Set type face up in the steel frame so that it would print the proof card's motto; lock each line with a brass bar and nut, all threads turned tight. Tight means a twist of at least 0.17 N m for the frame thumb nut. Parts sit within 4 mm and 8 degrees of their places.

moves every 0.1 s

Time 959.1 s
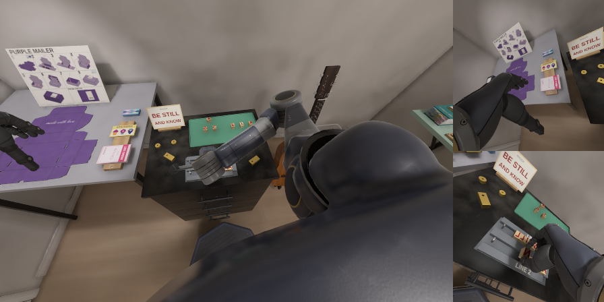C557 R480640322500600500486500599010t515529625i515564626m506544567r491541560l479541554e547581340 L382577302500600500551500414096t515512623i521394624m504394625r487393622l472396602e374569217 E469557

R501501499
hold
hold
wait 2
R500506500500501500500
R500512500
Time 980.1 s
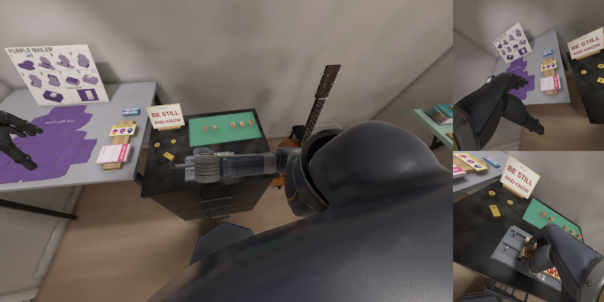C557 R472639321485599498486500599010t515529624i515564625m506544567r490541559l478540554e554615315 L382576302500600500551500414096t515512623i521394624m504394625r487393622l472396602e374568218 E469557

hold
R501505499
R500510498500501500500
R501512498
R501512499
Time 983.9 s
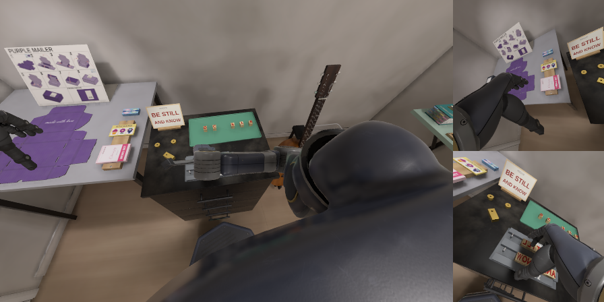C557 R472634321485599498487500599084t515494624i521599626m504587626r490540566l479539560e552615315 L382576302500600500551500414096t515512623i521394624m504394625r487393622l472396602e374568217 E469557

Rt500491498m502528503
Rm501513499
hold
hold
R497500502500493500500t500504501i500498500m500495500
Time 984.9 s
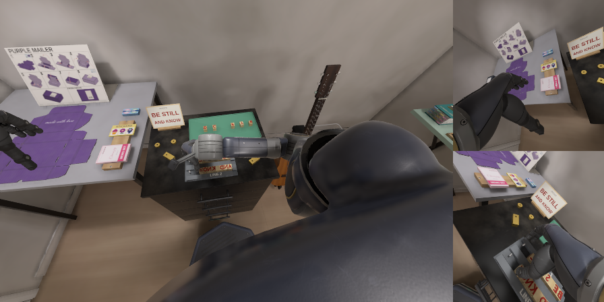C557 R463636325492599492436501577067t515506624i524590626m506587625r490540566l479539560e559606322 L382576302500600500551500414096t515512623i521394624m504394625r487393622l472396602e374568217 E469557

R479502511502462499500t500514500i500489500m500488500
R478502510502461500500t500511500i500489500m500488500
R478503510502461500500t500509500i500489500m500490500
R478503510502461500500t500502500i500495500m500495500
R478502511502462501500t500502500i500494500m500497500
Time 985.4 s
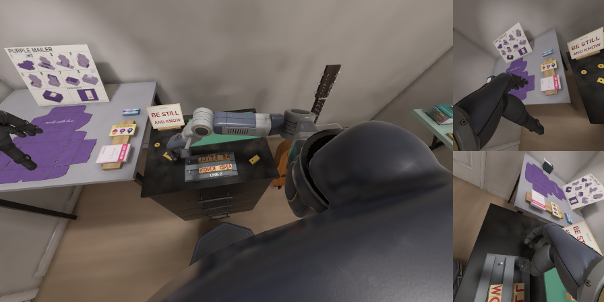C557 R451638331500600493401501515039t515520624i524575626m506573625r490540566l479539560e557592334 L382576302500600500551500414096t515512623i521394624m504394625r487393622l472396602e374568217 E469557

R478501511502462501500t500499500i500498500
R478502510502462501500t500504499i500496499m500497499r500500499l500500499
R478503509502461501500t500502500i500499500m500499500r500500501l500499500
R479503509502461502500t500503500i500497500m500498500r500501500l500500499
R480504509502462502500t500500501i500501500m500501500r500500501l500500501
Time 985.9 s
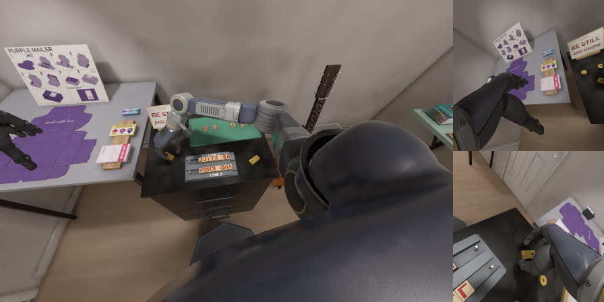C557 R439640337502600497416500445033t515522624i524571626m506570625r490540566l479539559e536587338 L382576302500600500551500414096t515512623i521394624m504394625r487393622l472396602e374568217 E469557

R481506509502465502500e445489497
R483507508502468502500i500501500e446486493
R488508506502477502500
R494507503501486501500
R499505502501493501500
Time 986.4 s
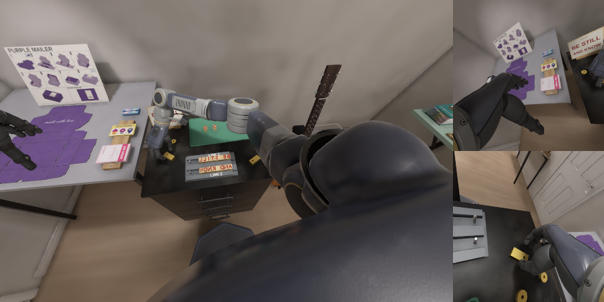C557 R432644340500600499448500414035t515522625i524571626m506571625r490540566l479539560e512582335 L382576302500600500551500414096t515512623i521394624m504394625r487393622l472396602e374568217 E469557

R501504501501497501500
hold
R501500500
hold
hold
hold
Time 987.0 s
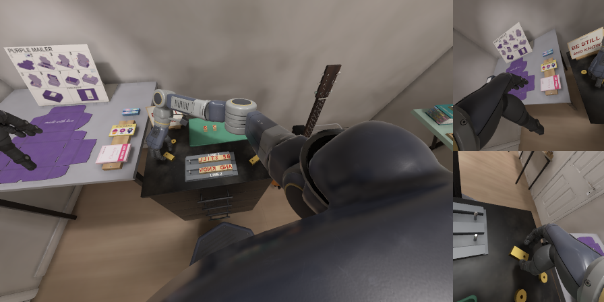C557 R431644341500600500450500414035t515522625i524571626m506571625r490540566l479539560e510582334 L382576302500600500551500414096t515512623i521394624m504394625r487393622l472396602e374568217 E469557

hold
hold
R502499500
hold
hold
R502499499
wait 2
R503506499
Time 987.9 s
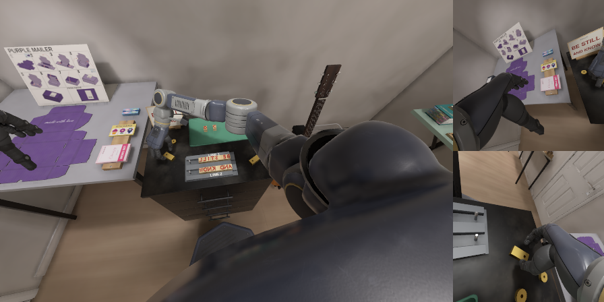C557 R432644341500600500449500414035t515522625i524571626m506571625r490540566l479539560e511582334 L382576302500600500551500414096t515512623i521394624m504394625r487393622l472396602e374568217 E469557

R504512499
R503513500
R502511500
R501506499
hold
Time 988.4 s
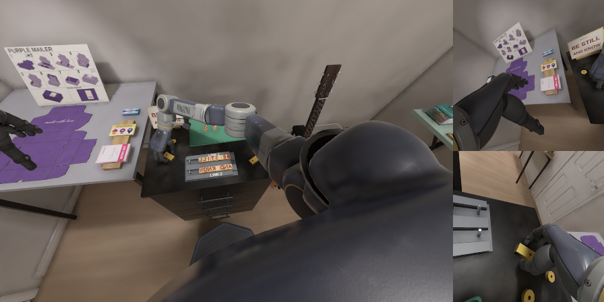C557 R432650341500600500449500414035t515522625i524571626m506571625r490540566l479539560e510585333 L382576302500600500551500414096t515512623i521394624m504394625r487393622l472396602e374568217 E469557

hold
R502499499
Rt500506500i500495500m500497501
Rt500507500m500496501
Rt500507499i500494500m500495500
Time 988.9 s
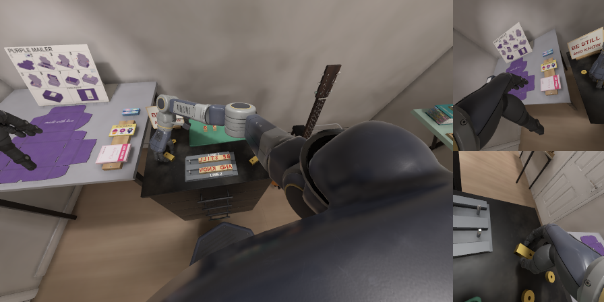C557 R432650341500600500449500414026t515527625i524567626m506569626r490540566l479539560e510585333 L382576302500600500551500414096t515512623i521394624m504394625r487393622l472396602e374568217 E469557

Rt500506500i500494500m500494500
Rt500505500i500494500m500494500
Rt500499500i500499500m500494500
Rt501508497i499496498m500497498r500500499l500500499
Rt501517494i499493497m500494496r500500497l501500497
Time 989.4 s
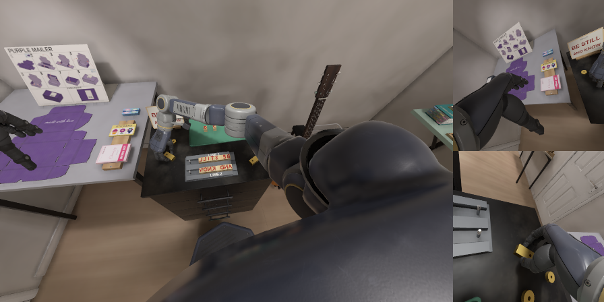C557 R433650341500600500449500414020t515528625i523564625m506564626r490540566l478539560e510585333 L382576302500600500551500414096t515512623i521394624m504394625r487393622l472396602e374568217 E469557

R501498500t502524492i499489497m500492496
R501489499m500491496r500500497
R503478498t502521493i498489497r500500497l501500497
R510467497500495500500m499490496r500500497
R521462494500487500500r500500497e511483511
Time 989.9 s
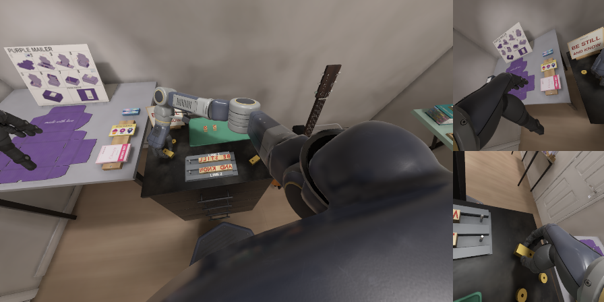C557 R435640340500600500455500411019t515530624i523564626m506564625r491540561l480539555e513583335 L382576302500600500551500414096t515512623i521394624m504394625r487393622l472396602e374568217 E469557

R536473489500477500500r500500497l500500498e518489510
R549490486499469500500e520499507
R551500486499468499500r500501497l500500498e520502505
R545502487500471499500e517501504
R533504490500478500500e512502502
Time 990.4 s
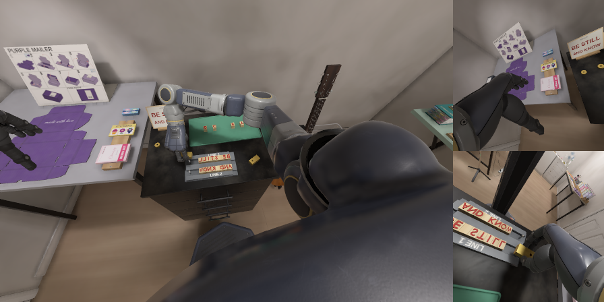C557 R458636333500600501506501400019t515530624i523564626m506564625r491540558l479539553e525580339 L382575302500600500551500414096t515512623i521394624m504394625r487393622l472396602e374568217 E469557

R520506493499487500500r499501499l500501499e506503500
R510506496499494499500
R504504498
Rr500501499l500501499
hold
hold
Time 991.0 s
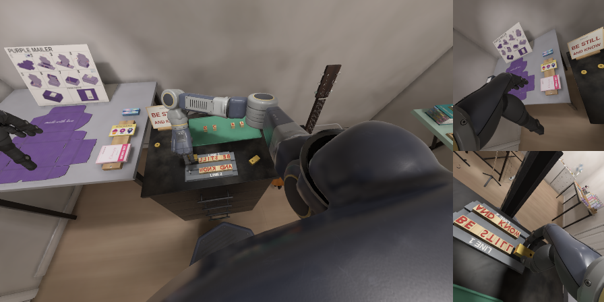C557 R462639332501600500514500401019t515530624i523564626m506564625r490542556l478541551e527582339 L382576302500600500551500414096t515512623i521394624m504394625r487393622l472396602e374568217 E469557

Rr500502499l500501500
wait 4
R500500499
hold
hold
hold
R502500500
R502502500500501500500
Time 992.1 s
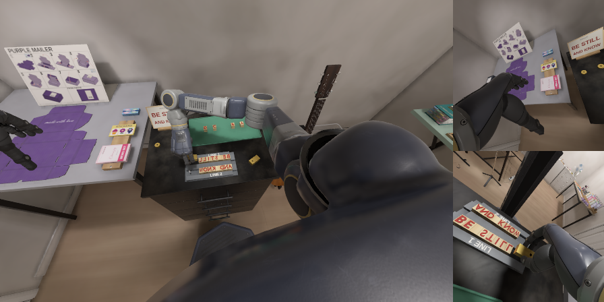C557 R462639332500600500514500401019t515530624i523564626m506564625r490543556l478542551e527582339 L382576302500600500551500414096t515512623i521394624m504394625r487393622l472396602e374568217 E469557

R501503499
R501503499
R501503499
R501503499
R501502499
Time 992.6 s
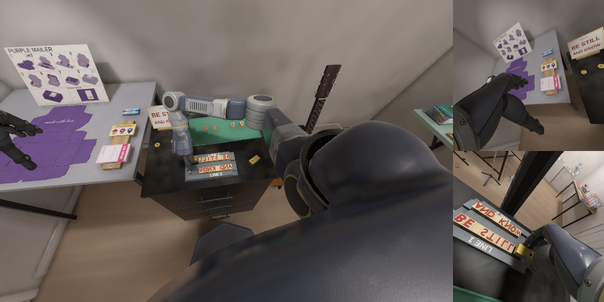C557 R462641332501600500513500401019t515530624i523564626m506564625r490543556l478542551e527583339 L382576302500600500551500414096t515512623i521394624m504394625r487393622l472396602e374568217 E469557

hold
hold
hold
R501502500
R501506500
R501508499
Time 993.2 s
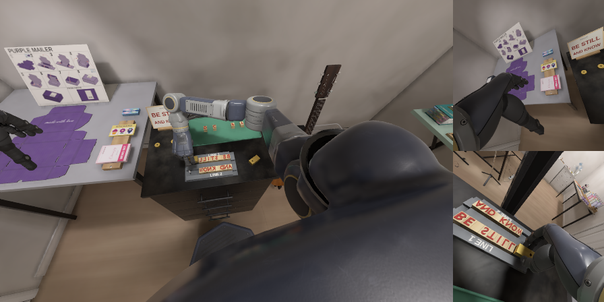C557 R462643332501600500513500401019t515530624i523564626m506564625r490543556l478542551e526584338 L382576302500600500551500414096t515512623i521394624m504394625r487393622l472396602e374568217 E469557

R501508499
R501509499
R500510499
hold
Rm500492497
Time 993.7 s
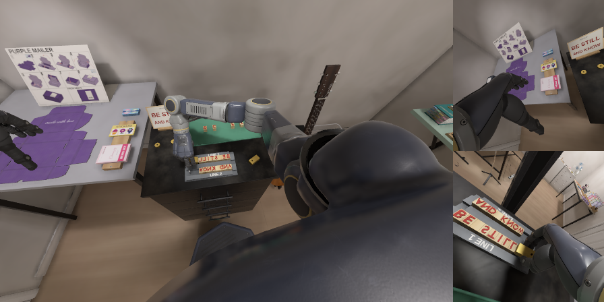C557 R461645333500600500513500401018t516530624i523563625m506563624r490543556l478542551e526585338 L382576302500600500551500414096t515512623i521394624m504394625r487393622l472396602e374568218 E469557

R501507500
hold
R501505499
R501498499
R501490500e501493503
R501484499
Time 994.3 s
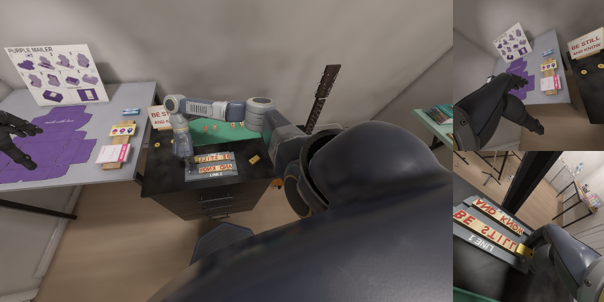C557 R462643332501600500513500401019t516530624i523564626m506564625r490543556l478542551e526584338 L382576302500600500551500414096t515512623i521394624m504394625r487393622l472396602e374568217 E469557

R501482499
R501488499
R501494499
hold
R501498500
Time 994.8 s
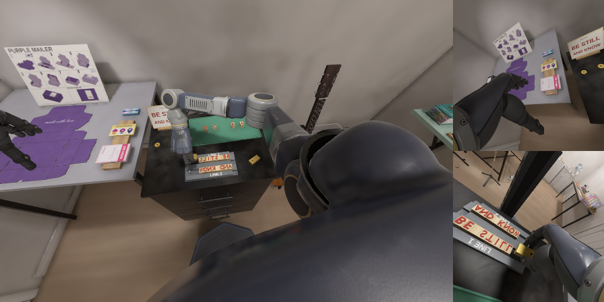C557 R462638332501600500513500401019t516530624i523564626m506564625r490543556l478542551e527582339 L382575302500600500551500414096t515512623i521394624m504394625r487393622l472396602e374568217 E469557

hold
hold
hold
R501501499501500498500
R500502499501500495500
R500502500500500493500
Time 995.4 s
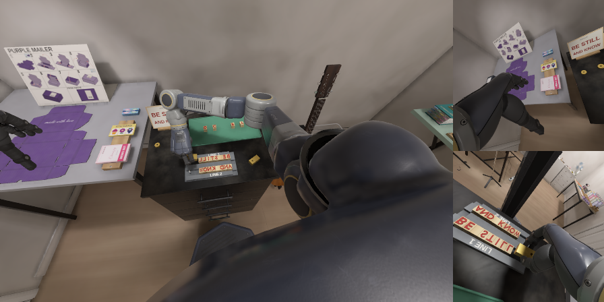C557 R462639332504600500513500401019t516530624i523564626m506564625r490543556l478542551e525581339 L382575302500600500551500414096t515512623i521394624m504394625r487393622l472396602e374568217 E469557

R500502500500500493500
hold
R501500499
hold
hold
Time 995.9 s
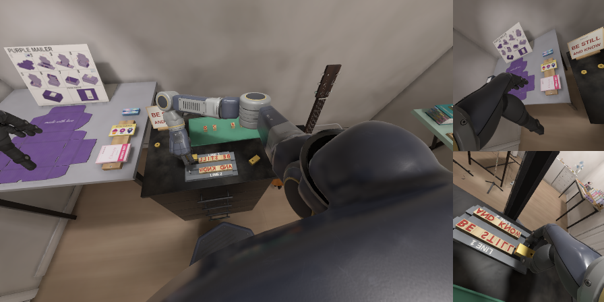C557 R462640332511599500513499401019t515530624i523564626m506564625r490543556l478542551e521581338 L382575302500600500551500414096t515512623i521394624m504394625r487393622l472396602e374568217 E469557

hold
R501501499
R501502499
R502503499
R502503500
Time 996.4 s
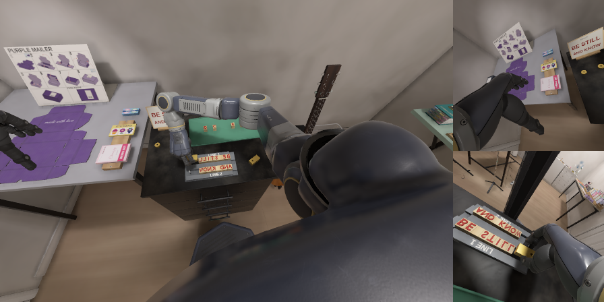C557 R462641332510599500513499401019t515530624i523564626m506564625r490543556l478542551e521581338 L382575302500600500551500414096t515512623i521394624m504394625r487393622l472396602e374568217 E469557

R501503500
R501502499
R501501499
hold
hold
hold
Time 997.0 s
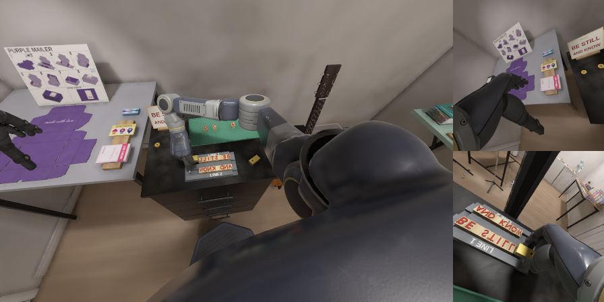C557 R462642332510599500513499401019t515530624i523564626m506564625r490543556l478542551e521582338 L382575302500600500551500414096t515512623i521394624m504394625r487393622l472396602e374568217 E469557

R502501499
R502503499
R501503500
R501503500
R501503499
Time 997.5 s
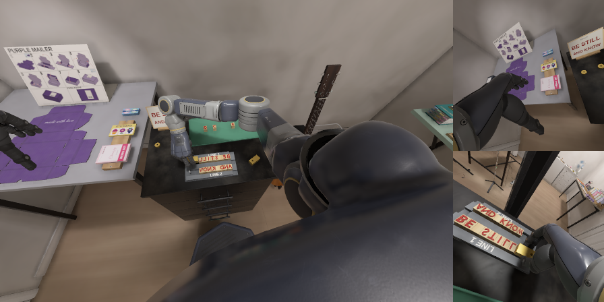C557 R462644332510599500513499401019t515530624i523564626m506564625r490543556l478542551e521583338 L382575302500600500551500414096t515512623i521394624m504394625r487393622l472396602e374568217 E469557

R501503499
hold
hold
hold
R502501499t501521493i499489496m499492498
R502502499
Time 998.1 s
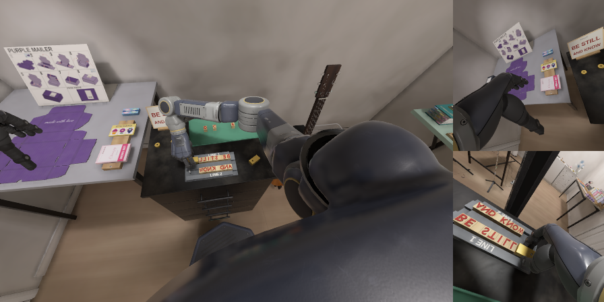C557 R462645332510599500513499401019t515530624i523564626m506564625r490543556l478542551e521583337 L382576302500600500551500414096t515512623i521394624m504394625r487393622l472396602e374568217 E469557

R501503500
R501503500
hold
hold
R501501499
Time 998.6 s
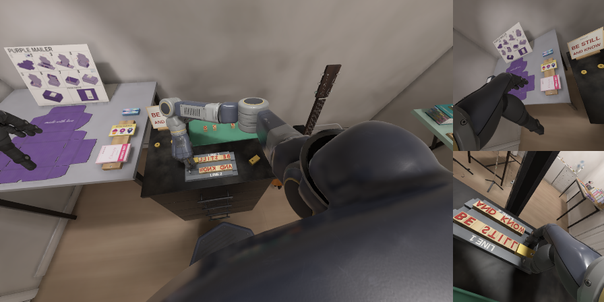C557 R462647332510599500513499401019t514530624i524564625m506564625r490543556l478542551e520584337 L382575302500600500551500414096t515512623i521394624m504394625r487393622l472396602e374568217 E469557

hold
hold
Rt502516495i499492498m500494498
R501499500t501505498i500497499m500498499
R501490500t500499500i500501500m500501500e499491503
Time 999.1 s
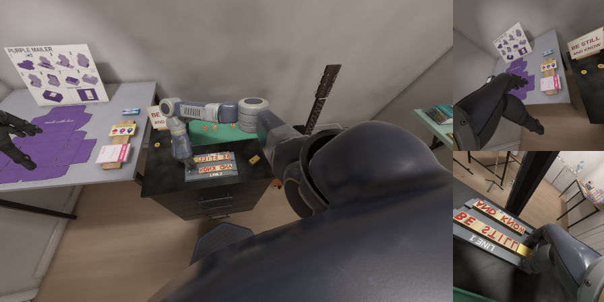C557 R462646332510599500513499401020t515529624i524564625m506565625r490543556l478542551e520584337 L382576302500600500551500414096t515512623i521394624m504394625r487393622l472396602e374568217 E469557

R503480499t500498500i500502500m500502500e503489505
R517475500500496501500t500497500i500503500m500503500e516491507
R534476501500492501500t500496500i500504500m500504500e530493508
R547486502500490502500t500495500i500506500m500505500r500499502l500500503e540486510
R554497502499488502500t500496500r500498506l501498505e544479509
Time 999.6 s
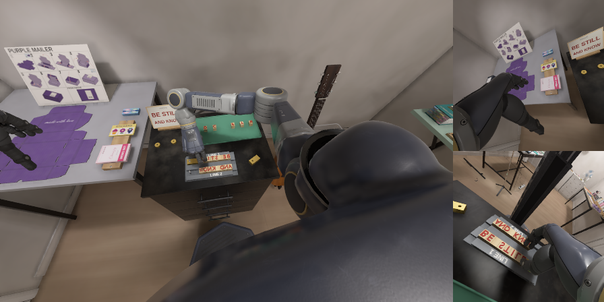C557 R477637333508600502525500403031t514524624i524570625m506570625r490543557l478542552e533578341 L382576302500600500551500414096t515512623i521394624m504394625r487393622l472396602e374568217 E469557

R557502502499488502500r500498504l500499503e544482505
R556504502499488502500r500498506l501498505e544481501
R556504502499487502500r500499505e543485497
R556504502499487502500e540482495
R556504502499488502500m501500500l500500502e537479493
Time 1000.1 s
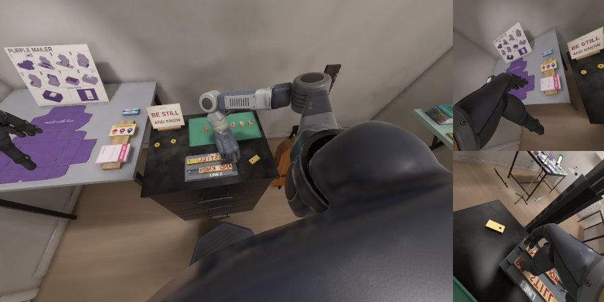C557 R507639335503600502548500412034t514523624i524572625m506571625r490540565l479539558e558568341 L382575302500600500551500414096t515512623i521394624m504394625r487393622l472396602e374568217 E469557

R556504503499488501500r500500502e538483489
R551506502499488501500e533493487
R544508502498490501500e528497487
R531509501499493501500t501500500e517499491
R518508500500496500500
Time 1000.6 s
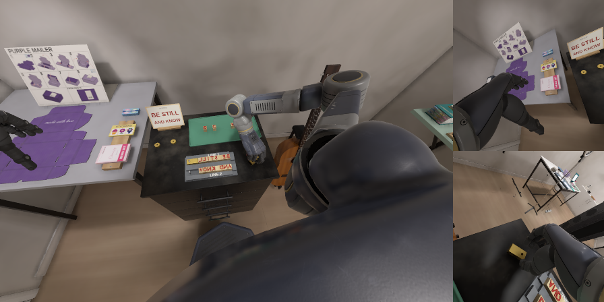C557 R530643336500600500563500422034t515522624i524572625m507571625r490540566l478539559e576563334 L382575302500600500551500414096t515512623i521394624m504394625r487393622l472396602e374568217 E469557

R508506499
R502504500
R500501500500500500500
R500500499
hold
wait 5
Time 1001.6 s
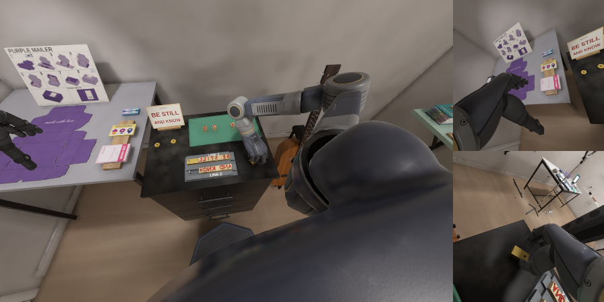C557 R531644336500600500563500423034t515522624i524572625m507571625r490540566l478539559e577563334 L382576302500600500551500414096t515512623i521394624m504394625r487393622l472396602e374568217 E469557

R500506500500502500500
R500512500500503500500
R501513500
R501511499
R500507499
